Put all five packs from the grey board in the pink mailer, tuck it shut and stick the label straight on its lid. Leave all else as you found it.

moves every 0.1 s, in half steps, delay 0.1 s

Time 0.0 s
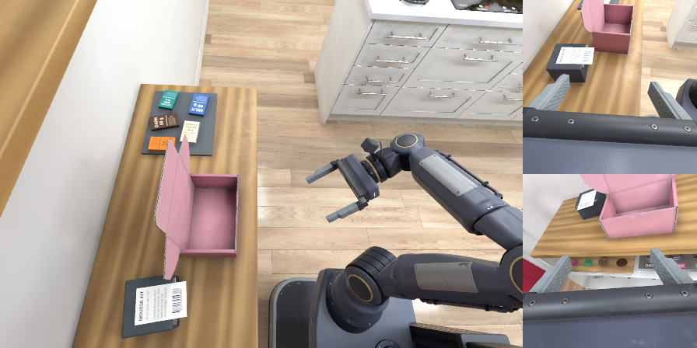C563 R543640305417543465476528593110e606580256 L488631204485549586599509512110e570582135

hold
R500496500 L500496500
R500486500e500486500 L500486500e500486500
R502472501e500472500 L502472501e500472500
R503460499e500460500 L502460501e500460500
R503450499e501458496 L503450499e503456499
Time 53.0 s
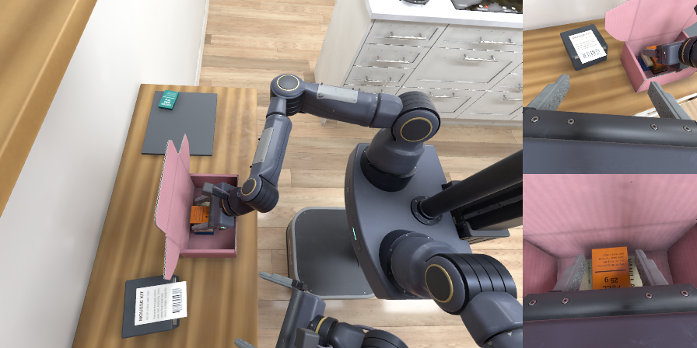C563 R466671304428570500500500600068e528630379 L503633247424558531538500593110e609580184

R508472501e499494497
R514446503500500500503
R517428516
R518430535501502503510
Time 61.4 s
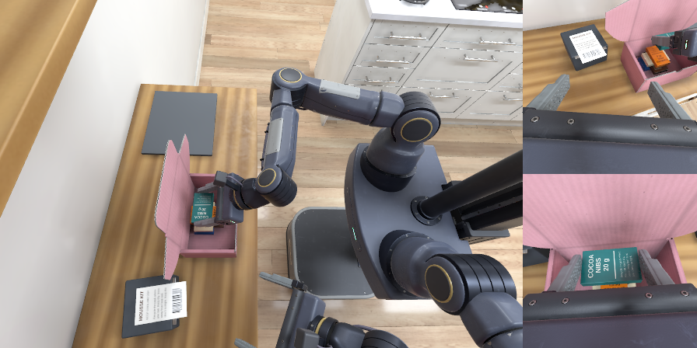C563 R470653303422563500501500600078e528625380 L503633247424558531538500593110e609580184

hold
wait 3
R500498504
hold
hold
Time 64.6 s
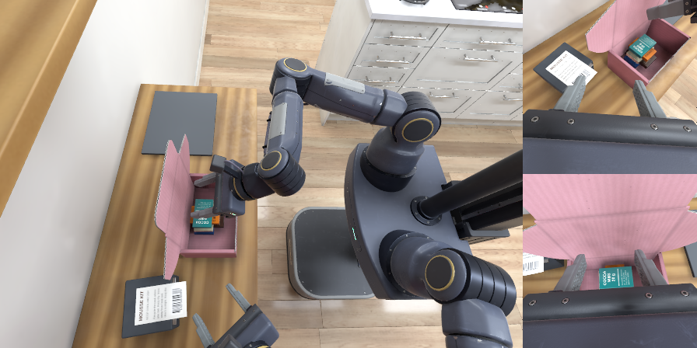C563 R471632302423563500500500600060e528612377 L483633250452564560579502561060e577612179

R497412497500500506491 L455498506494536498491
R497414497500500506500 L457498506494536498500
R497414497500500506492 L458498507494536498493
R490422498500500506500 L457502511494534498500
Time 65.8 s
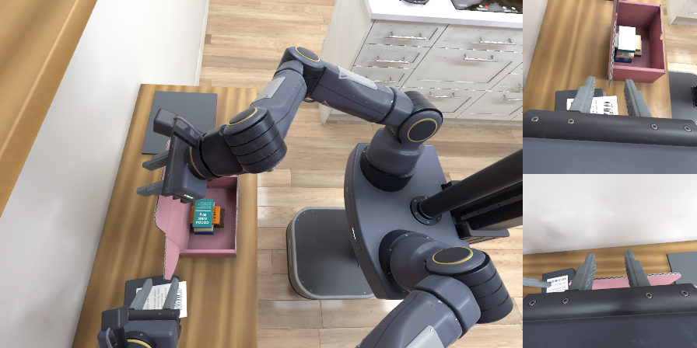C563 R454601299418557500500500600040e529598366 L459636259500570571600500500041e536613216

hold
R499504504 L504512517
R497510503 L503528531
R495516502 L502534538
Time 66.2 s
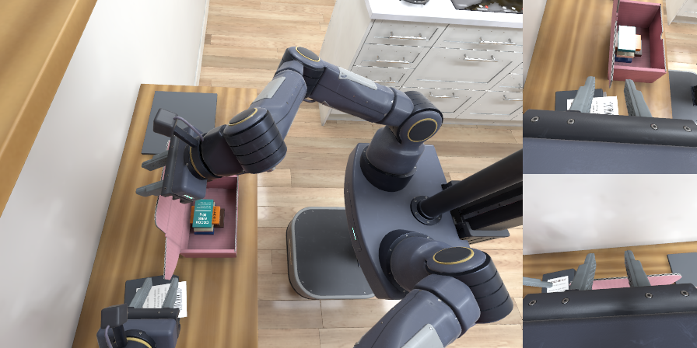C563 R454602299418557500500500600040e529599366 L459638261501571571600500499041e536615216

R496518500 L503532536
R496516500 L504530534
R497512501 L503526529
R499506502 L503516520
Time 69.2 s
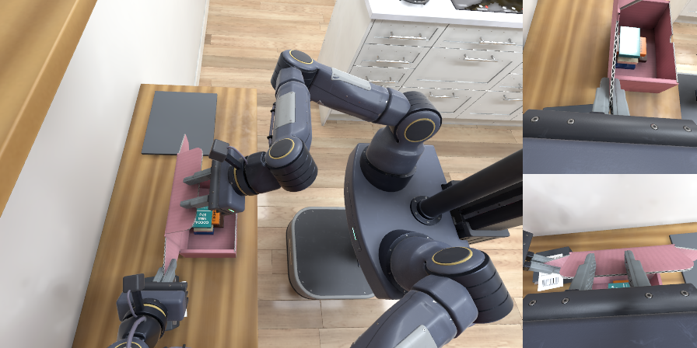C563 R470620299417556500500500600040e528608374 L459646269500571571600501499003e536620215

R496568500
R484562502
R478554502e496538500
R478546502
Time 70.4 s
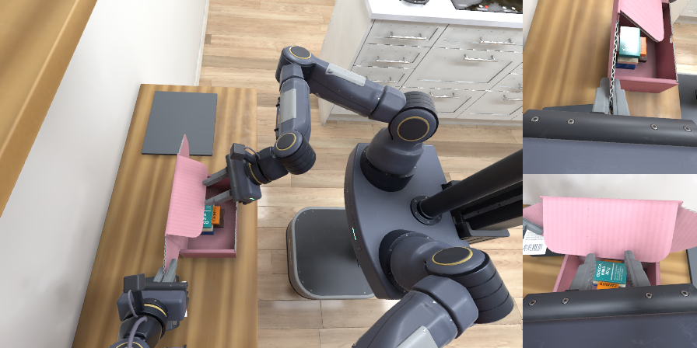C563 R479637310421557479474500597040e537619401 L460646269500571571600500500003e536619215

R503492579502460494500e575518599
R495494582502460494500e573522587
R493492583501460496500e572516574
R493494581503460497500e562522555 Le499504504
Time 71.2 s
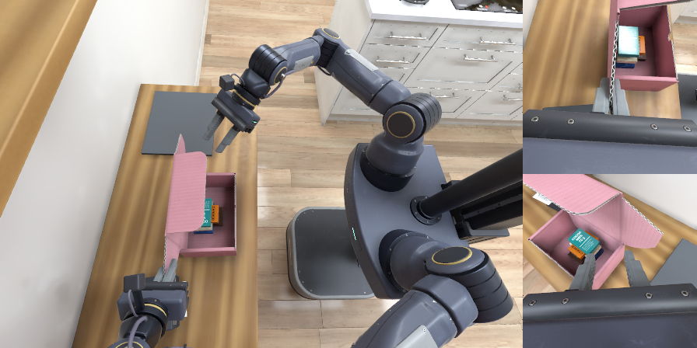C563 R477634342448563443426500567040e560628425 L459646269500571571600500500003e536620215

R479496541505460498500
R475498531505460498500
R471498525505460498500
R467500519507460499500
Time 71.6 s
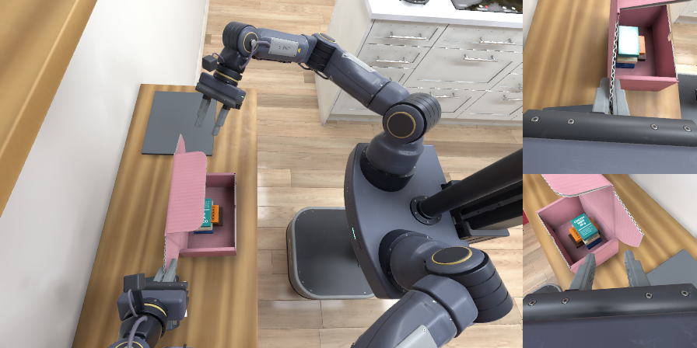C563 R472634350468566432410500543040e553628420 L459646269500571571600500500003e536620215

R466500515507460499500
R466502504505460498500
R465504490504462500500
R469506481504468500500
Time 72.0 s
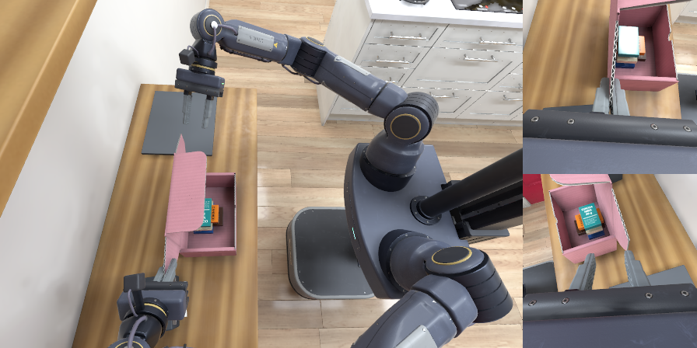C563 R464634353490569428401501515040e540622406 L459646269500571571600500500003e536620215

R478506480504476500500
R490502487504488501500
R498500495
hold
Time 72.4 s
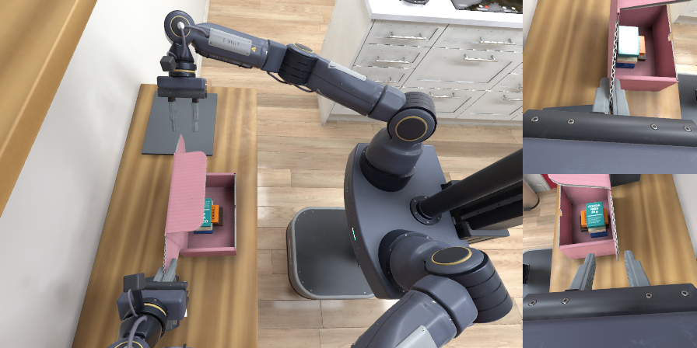C563 R460635349500570429400500500040e535618396 L459646269500571571600500500003e536620215

R502500501500500500500
hold
R503498499
R503500499
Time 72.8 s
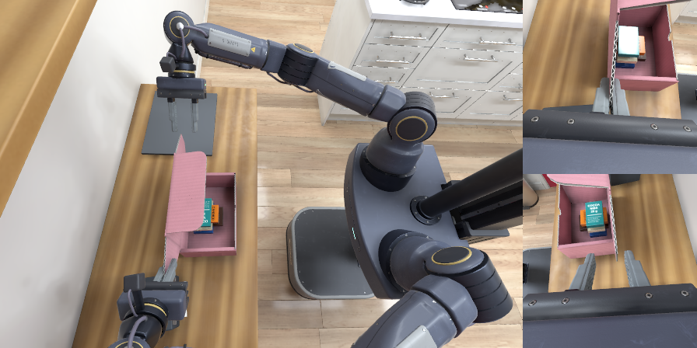C563 R460636349500570429400500500040e534618396 L459646269500571571600500500003e536620215

R497512486500498500500
R490526472500496500500
R490534466500496500500
R494534465
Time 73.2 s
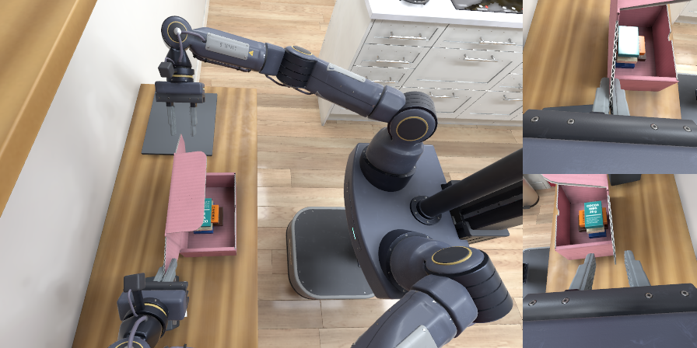C563 R458639345502570429400500498040e532620392 L459646269500571571600500500003e536620215

R500530468
R504528469
R505516483
R505506493
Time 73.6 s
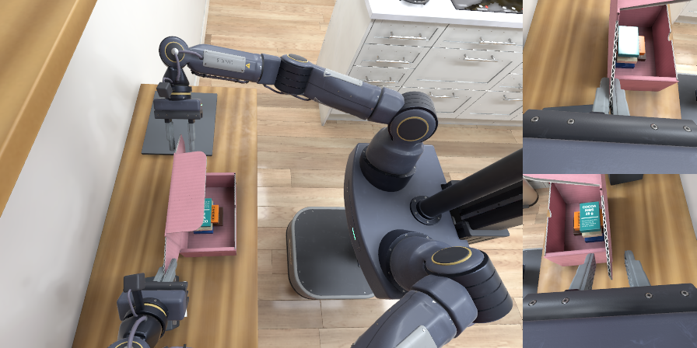C563 R457646339502570429400500498040e532624391 L459646269500571571600500500003e536620215

hold
R502498501500500500460
R502498501
hold
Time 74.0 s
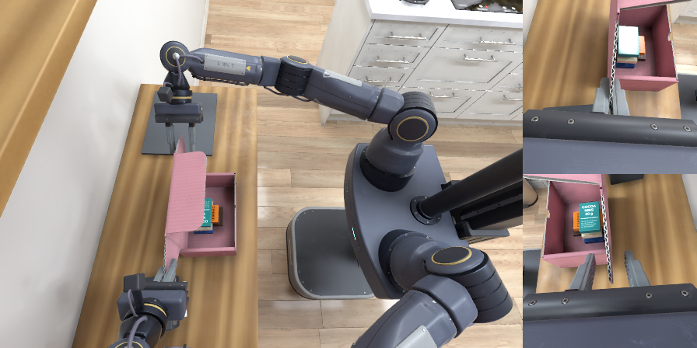C563 R457646339502570429400500498032e532624391 L459646269500571571600500500003e536620215

hold
hold
hold
hold
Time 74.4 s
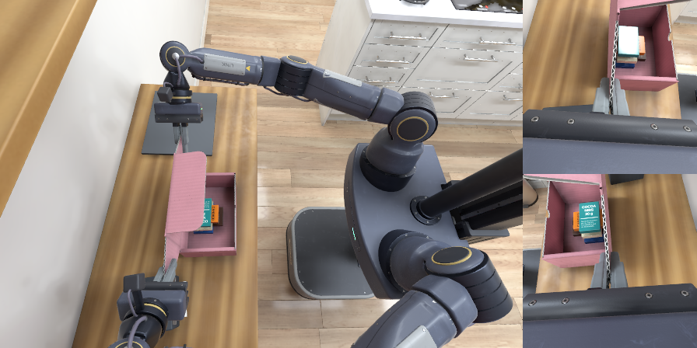C563 R457646339502570429400500498002e532624391 L459646269500571571600500500003e536620215

hold
hold
hold
R505498498
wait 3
R505500498500508500500 L504498501500490500500
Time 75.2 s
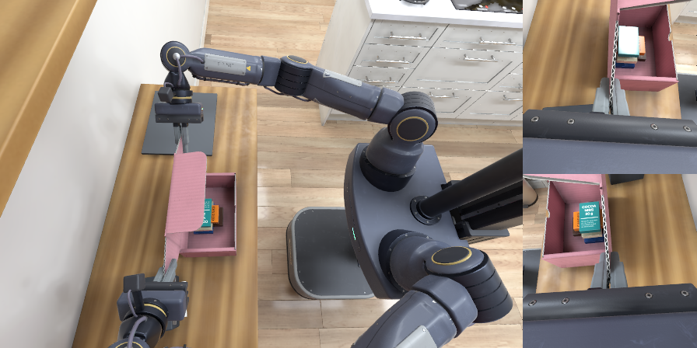C563 R458646339502570429400500498002e532624391 L459646269500571571600500500003e536620215

R509500499500518500500 L507498503500480500500
R514500497500530500500 L511498504500470500500
R517500496500536500500 L513498505500464500500
R517498494500538500500e536530551 L515498506500462500500
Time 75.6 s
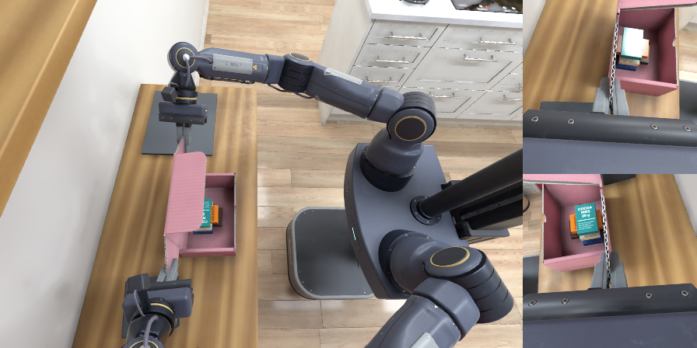C563 R459646339490571430401500514002e538629402 L461646269489571570599500516003e542621205

R517498494500538500500e532522543 L515498506500462500500
R516498493500538500500 L514498508500460500500
R516500491500540500500 L516498509500460500500
R514500491500540500500 L516498509500460500500
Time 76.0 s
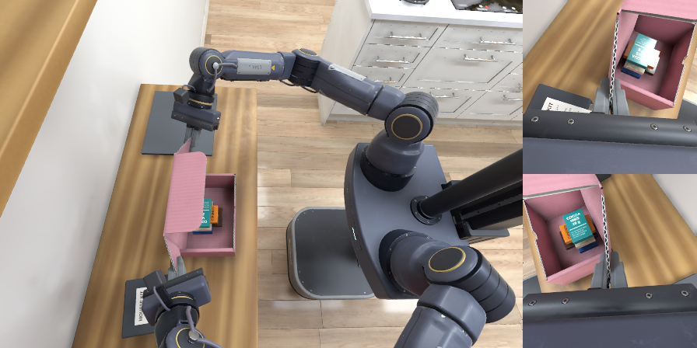C563 R462646338471570435409500541002e545631412 L463646270469571564590500543003e551617196

R514498491500538500500 L513498510500460500500
R513498490501538498500 L513498512500460500500
R513498490501538498500 L513498512500460500500
R511500489500538500500e504478506 L510498513500462500500e507464503
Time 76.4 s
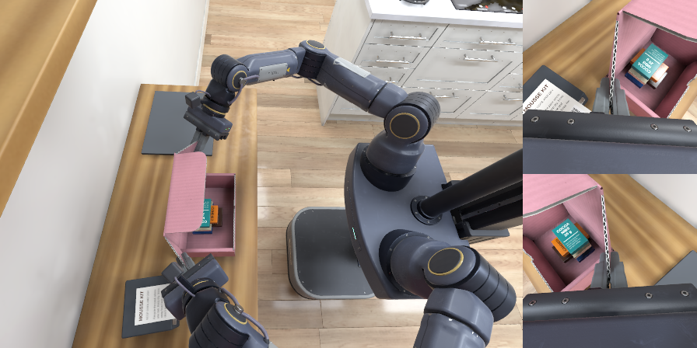C563 R464646336454570446424500565002e549628416 L466647272452570553574500567003e556607193

R512500487500540500500e498478499 L510498513500462500500e503438519
R510500487501540498500e492476493 L510498513501460498500e500424528
R510498487501538498500e486472486 L509498514499460497500e492430536
R507500488501538498500e480474479 L507498514498462499500
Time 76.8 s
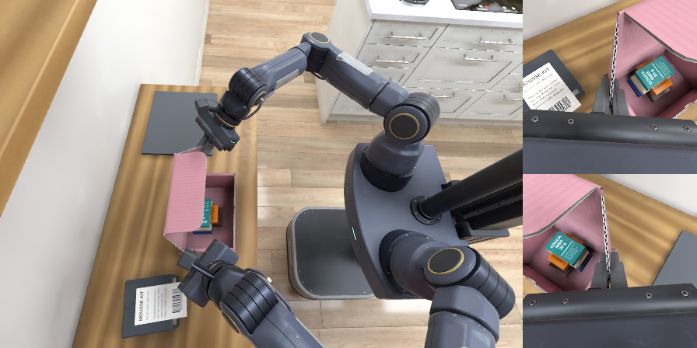C563 R467646334440570462446500584002e549622416 L468646274439570537551500586003e557594197

R507500488500538500500e476480473 L507500514500462500500
R508500486499538502500e475482471 L507500514500460500500
R508502486500538504500e471488465 L507500516499460502500
R508502486499538508500e471498465 L507502514500462506500
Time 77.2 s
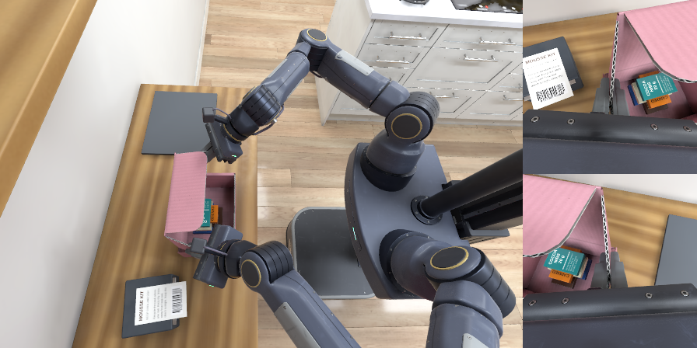C563 R468646331431569480472500596002e544618410 L469647277430569517524500597003e553588205

R508504486497536512500 L507504514501464509500
R509508488498532516500 L508506512502466516500
R511510489496530522500 L511508511503470520500
R514514493495522528500 L512512509502476527500
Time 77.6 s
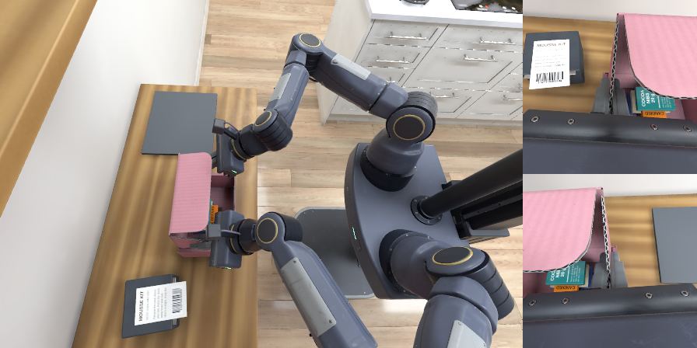C563 R470647329421561498497500600002e539619404 L471648280421562499499500600003e546589212

R515516495498514532500 L513514505503484531500
R515518500499508534500 L514516503502492533500
R513518501499502534500 L514518501499498534500
R513518501499500534500 L513518501498500532500
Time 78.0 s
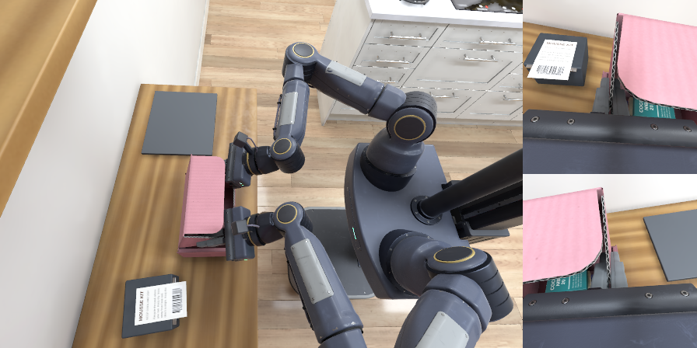C563 R473651328409541504506503600002e538626403 L473651281409541492489497599003e540597216

R510518502498500532500 L511516500499500530500
R508516501499500530500 L509516499499500530500
R508518501499500530500 L509516499499500530500
R508518501499502530500 L509516499499500530500
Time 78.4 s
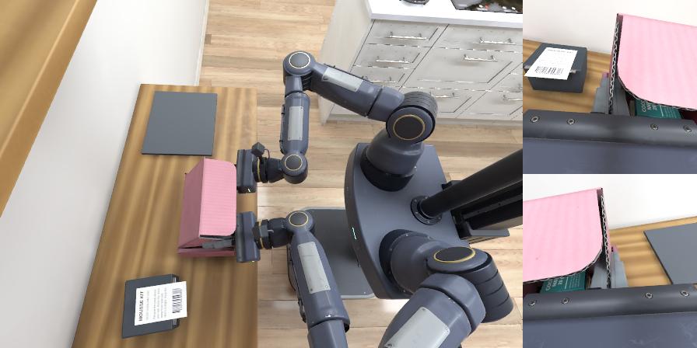C563 R474654328402519503504505600002e539634403 L475654281402519492491495599003e536606218

R508516501500502526500 L506516500500500528500
R506510500500500517500 L506510500500500517500
hold
hold
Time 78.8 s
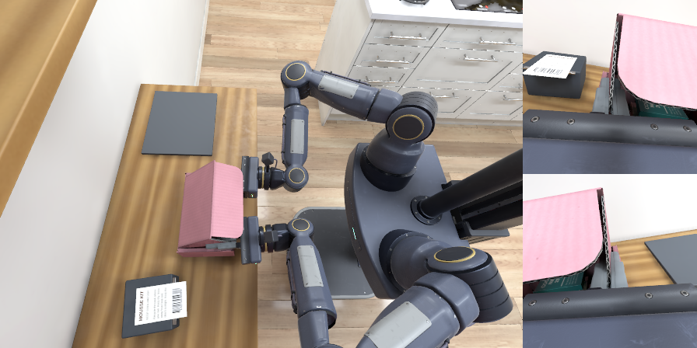C563 R475657328400503504504506600002e539639402 L476657281400503492492494599003e534613220

hold
R502498501500500500523
hold
hold
hold
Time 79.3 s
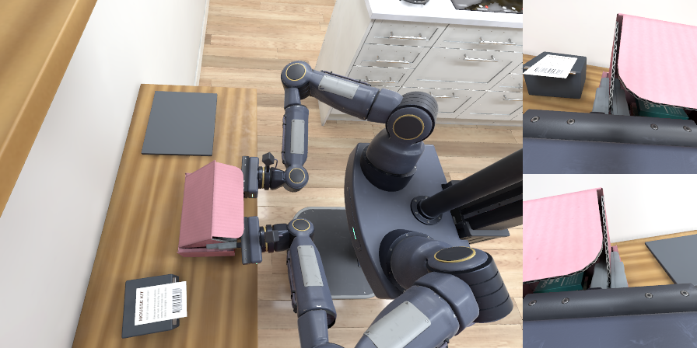C563 R475657328400503503504506600011e539639402 L476657281400504492492495599003e534613220

hold
hold
R507498499
R530498499
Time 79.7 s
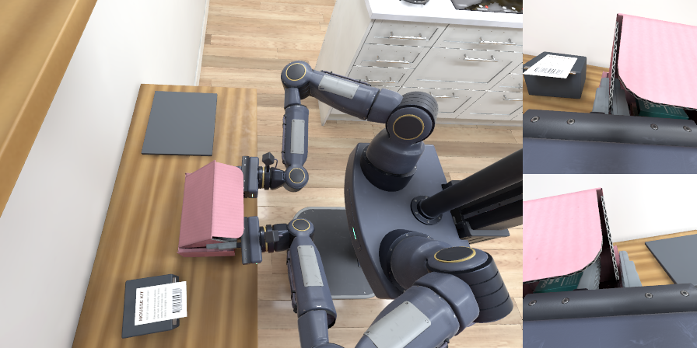C563 R476657328400503504504506600025e539639402 L476657281400504492492495599003e534613220

R555496498501500498500
R559492502501496496497
R548486508502490494492
R529480520506480490500
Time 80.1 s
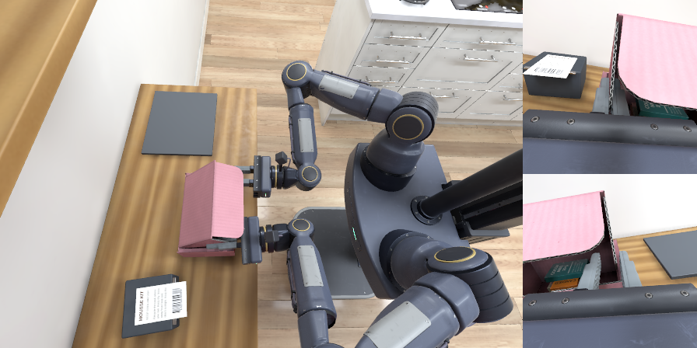C563 R486656328400506500500505600025e541638405 L476657281400504492492495600003e534613220

R513474527509472484486
R507470531507468481500
R504468534507468481495
R503468531508466480500
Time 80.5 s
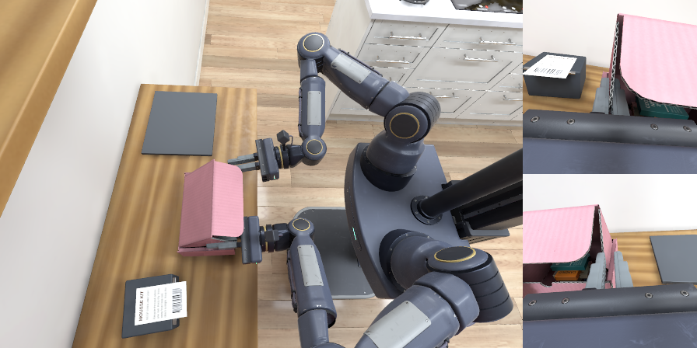C563 R488650335404518480480501598004e554620421 L477657281400504492492495600003e534613220

R500468528508466480495
R496470522509466482500
R487472516509464482500
R478474506510462485500
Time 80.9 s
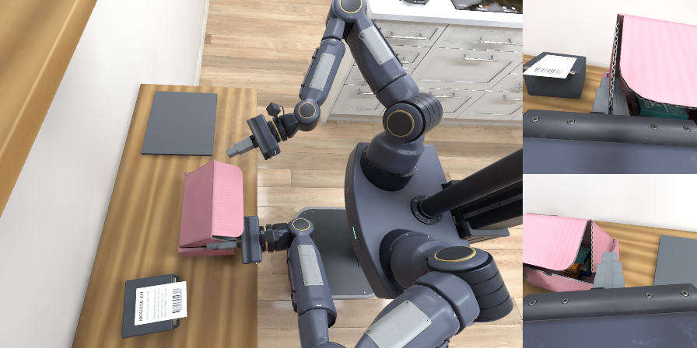C563 R486645340415533459457499590000e571597428 L477657281400504492492495600003e534613220

R470474501510462485500
R464476494510462487500
R459476490511464489500
R454478486511464489500
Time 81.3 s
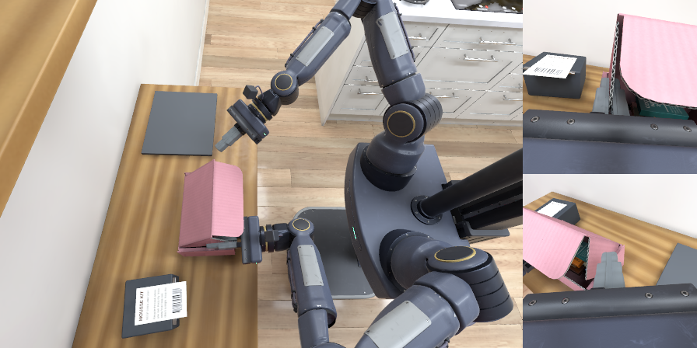C563 R478640339432544442434498575000e572580419 L477657281400504492492495600003e534613220

R454476486512464487500
R459478484512462487500
R465482480511462489500
R477492471510462491500
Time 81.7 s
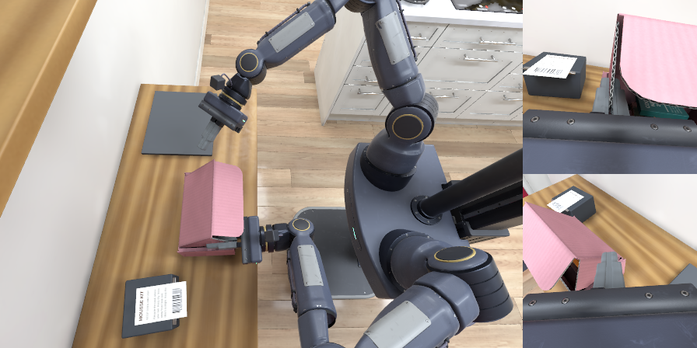C563 R469636336453554430417499555000e563573407 L477657281400504492492495600003e534613220

R487498458509462493500e444526467
R501504442509462495500
R511510434506462496500
R518512434505464498500
